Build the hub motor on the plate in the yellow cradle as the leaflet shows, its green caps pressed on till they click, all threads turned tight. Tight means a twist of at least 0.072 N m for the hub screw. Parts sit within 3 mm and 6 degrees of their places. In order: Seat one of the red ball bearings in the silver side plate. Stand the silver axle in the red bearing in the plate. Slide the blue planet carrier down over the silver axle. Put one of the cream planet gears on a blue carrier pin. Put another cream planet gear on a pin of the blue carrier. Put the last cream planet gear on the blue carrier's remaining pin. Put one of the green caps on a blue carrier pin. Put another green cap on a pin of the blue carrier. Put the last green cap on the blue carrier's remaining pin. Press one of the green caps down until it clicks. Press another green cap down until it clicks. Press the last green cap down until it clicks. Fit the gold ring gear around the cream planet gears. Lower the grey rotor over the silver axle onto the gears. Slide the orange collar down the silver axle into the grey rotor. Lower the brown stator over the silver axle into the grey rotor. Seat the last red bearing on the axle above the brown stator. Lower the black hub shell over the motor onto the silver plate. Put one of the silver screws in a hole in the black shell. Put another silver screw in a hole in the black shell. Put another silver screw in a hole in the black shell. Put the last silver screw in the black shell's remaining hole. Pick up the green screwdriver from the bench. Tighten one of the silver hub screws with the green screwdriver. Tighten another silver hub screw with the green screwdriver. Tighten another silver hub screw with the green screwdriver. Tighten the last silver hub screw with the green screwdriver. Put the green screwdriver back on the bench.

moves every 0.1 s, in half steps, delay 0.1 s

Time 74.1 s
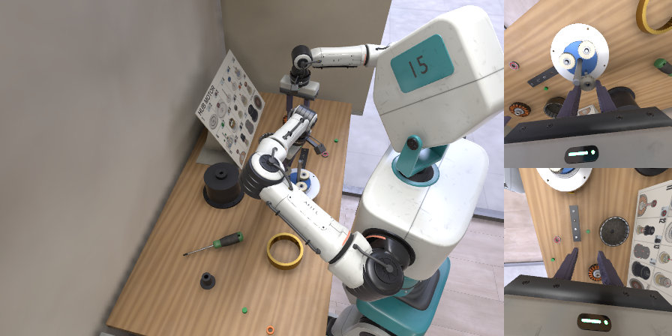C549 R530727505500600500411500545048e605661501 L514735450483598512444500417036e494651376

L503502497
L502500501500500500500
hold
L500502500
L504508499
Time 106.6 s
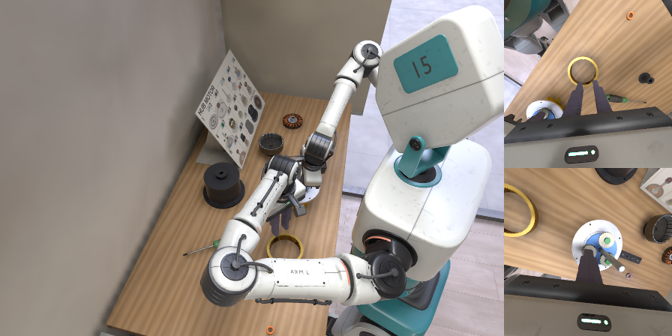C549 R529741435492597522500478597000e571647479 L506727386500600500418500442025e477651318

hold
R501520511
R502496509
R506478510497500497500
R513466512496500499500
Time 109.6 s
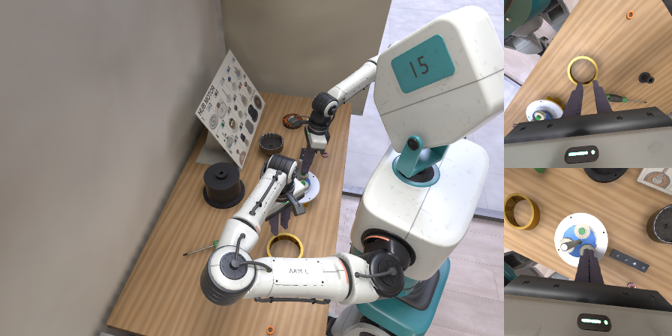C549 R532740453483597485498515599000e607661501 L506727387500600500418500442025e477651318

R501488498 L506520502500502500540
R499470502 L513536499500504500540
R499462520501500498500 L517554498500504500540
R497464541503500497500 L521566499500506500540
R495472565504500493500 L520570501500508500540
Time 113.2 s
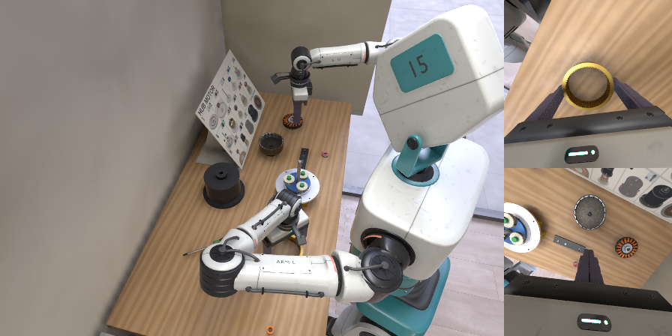C549 R530728505501600500500500600000e604658500 L511762387500600499414500450115e472668329

L501442504e506462493
L502424507
L502412515
L504410522
L508414533
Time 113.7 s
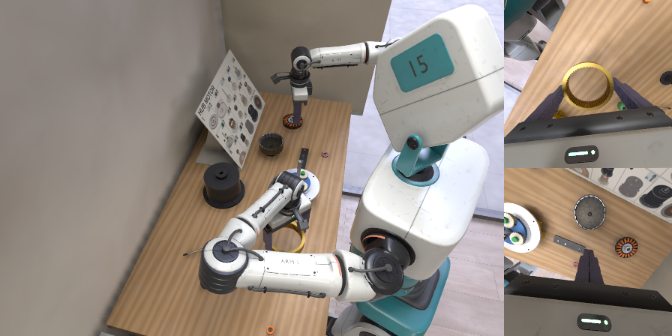C549 R530728505501600500500500600000e604657500 L512743390500600500414500450115e474658327

L511418542
L513426551e517458542
L515434560e519460551
L518442571e522466564
L521448582
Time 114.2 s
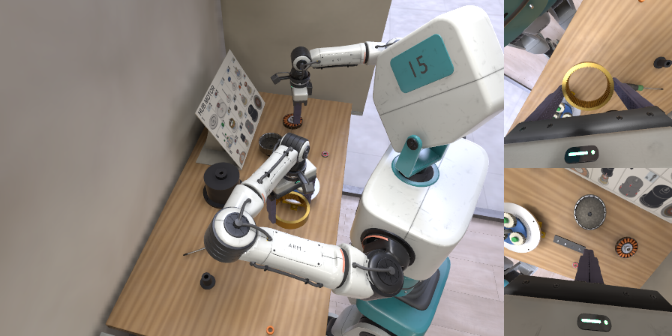C549 R530728505501600500500500600000e604658500 L515723403500600499414500450115e478647337

L523456591
L523464598
L524470600
L525472598e546492583
L521480589e546496573
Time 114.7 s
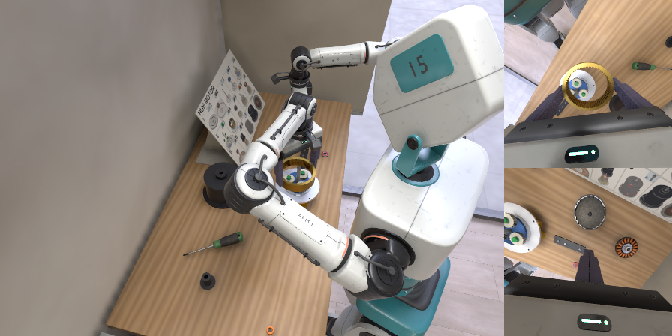C549 R530728505501600500500500600000e604658500 L522713429501600499414500450115e487643360

L517488575e542502559
L512500555e530508543
L507508535e517508528
L502508517
hold
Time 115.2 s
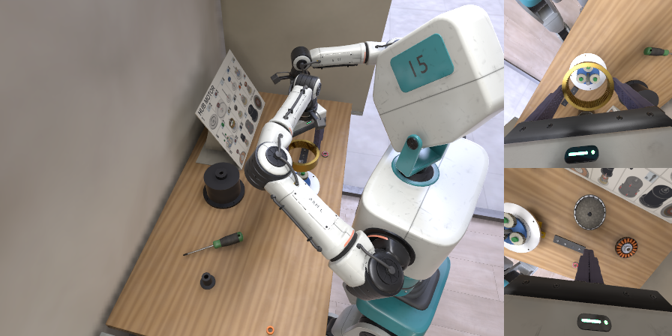C549 R530728505501600500500500600000e604657500 L526712445500600499414500450115e498644376

hold
hold
L501514498
L501534498
L501552498
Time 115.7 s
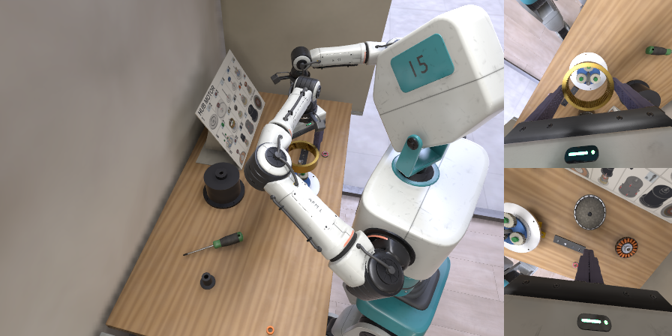C549 R530728505501600500500500600000e604658500 L526715445500600500414500449115e497645376

L501564498
L501570498e492528506
L500566500e494526507
L500554500e496524507
L500540500e496520505
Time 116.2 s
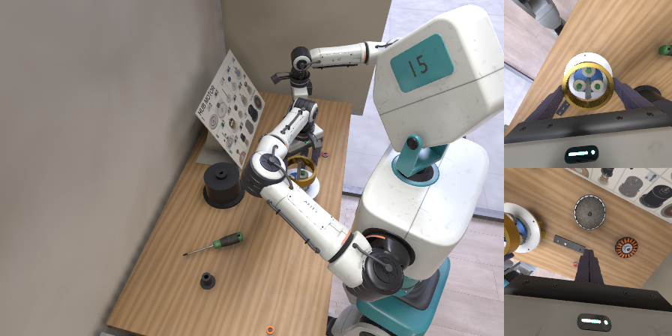C549 R530728505501600500500500600000e604658500 L526733445500600500414500450115e495653378

L501528498e499512504
L500520500
L502522501
L500528500
L500528500
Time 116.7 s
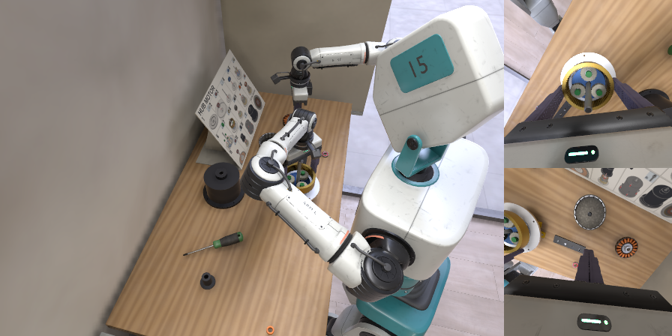C549 R530728505501600500500500600000e604658500 L526742445500600500414500449115e495657379

L500524500
L501512498
hold
hold
L500502500500500500513
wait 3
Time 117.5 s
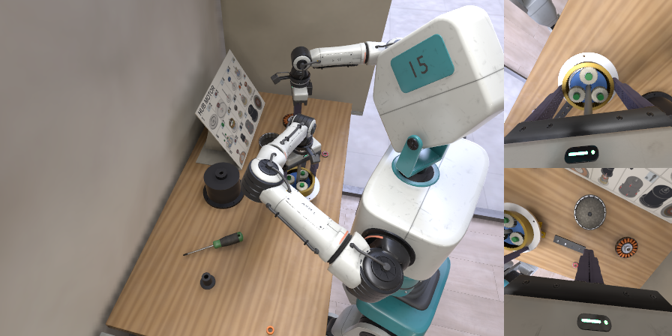C549 R530728505501600500500500600000e604658500 L526746445500600500414500450115e494660380

hold
hold
L500490500
L500474500
L501454498
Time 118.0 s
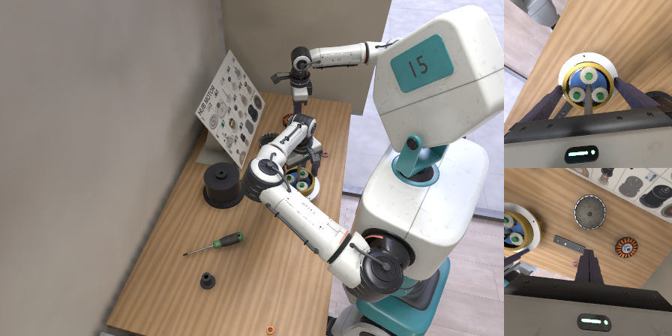C549 R530728505501600500500500600000e604658500 L526745445500600500414500450128e494660380

L501440496e503466490
L503432490500502500500e504458486
L507430483500504500500
L508440479500506500500
L507454481500510500500
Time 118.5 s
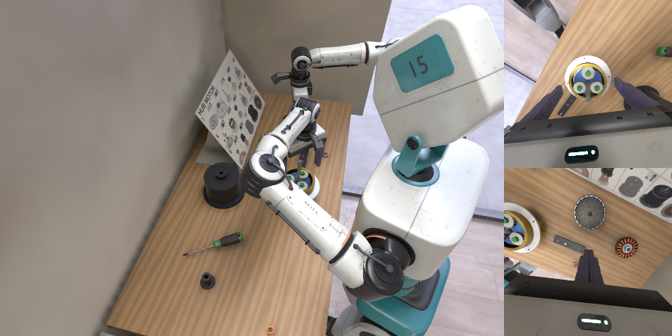C549 R530728505501600500500500600000e604658500 L527730443500600500413500451128e494651376

L507478481500512500460
L506502485498512499460
L505526489498512499460
L504546493500510500500
L501550496500508500460
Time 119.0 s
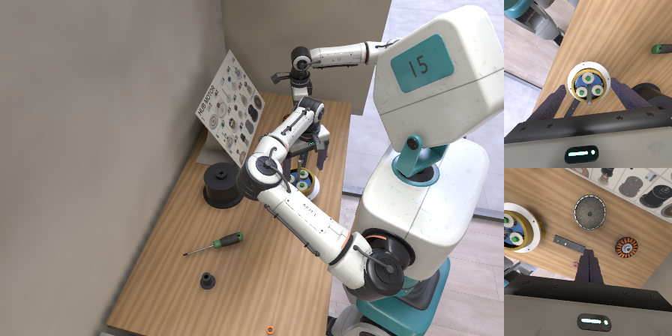C549 R530728505501600500500500600000e604658500 L529727438500600500408500461100e493649373

L501542498500504500460e498514506
L500528500500502500460
L500512500500502500460
L500502500500500500460
L500500500500500500474
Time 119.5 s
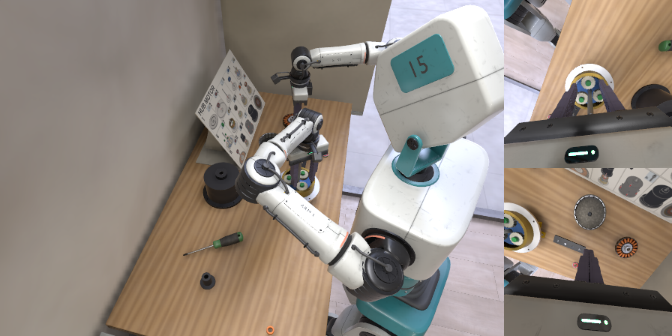C549 R530728505501600500500500600000e604658500 L529736438500600500406500465043e492653374

hold
hold
hold
L500512500
L500522500
L500522500
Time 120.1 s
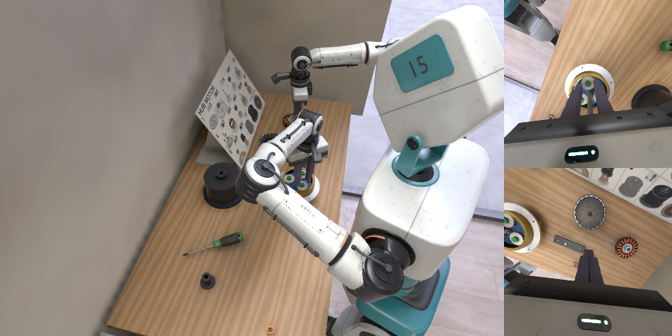C549 R530728505501600500500500600000e604658500 L529737438500600500407500465028e492654375

L500518500
hold
hold
L500500500502500501472
hold
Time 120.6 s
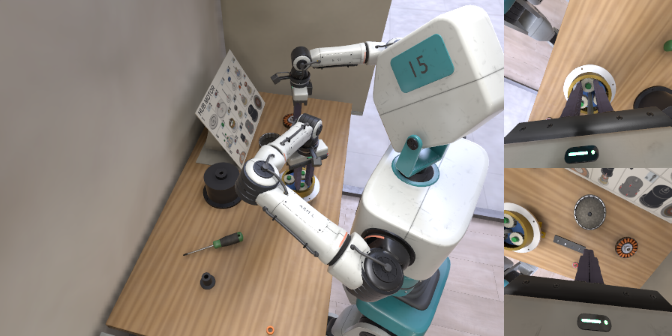C549 R530728505501600500500500600000e604658500 L529740438500600500406500465028e492656375

hold
hold
hold
hold
hold
L498500499500504500500
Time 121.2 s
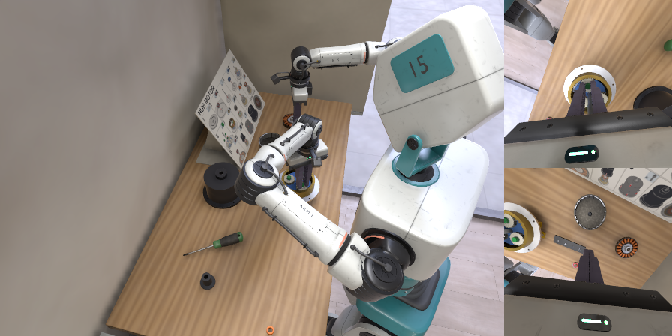C549 R530728505501600500500500600000e604658500 L529740438500600500406500465014e491656375

L498500499500510500500
L496500499500514500500
L496500499500512500500
L498500499500508500500
hold
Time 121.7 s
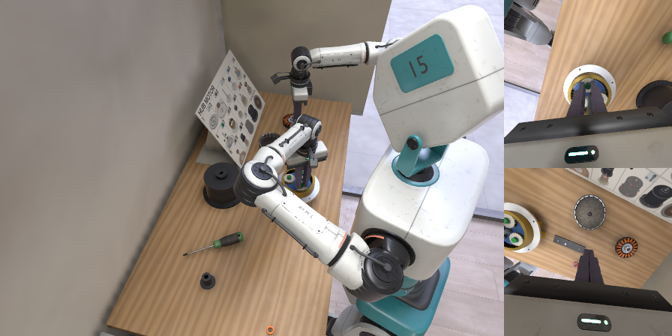C549 R530728505501600500500500600000e604658500 L528740438500600500404500473014e491656374

hold
L500500500500500500511
hold
hold
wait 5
R498502499500500500540 L500496500
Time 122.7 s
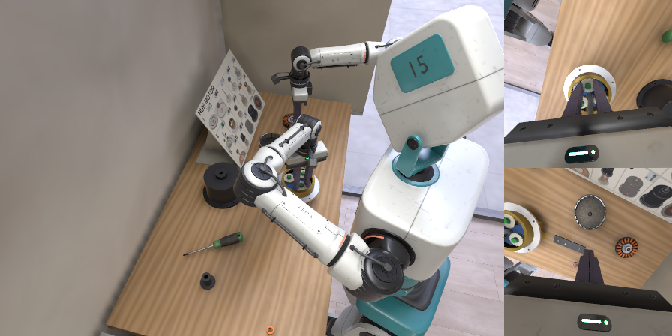C549 R530728505501600500500500600000e604658500 L528740438500600500403500474025e491656374

R486506498500500500540 L499482498
R470512496500500500540 L496466493
R454518494500500500540 L488464474
R444524493500500500540 L480466451e479474455
R436530493502500501540 L468472429e469472431
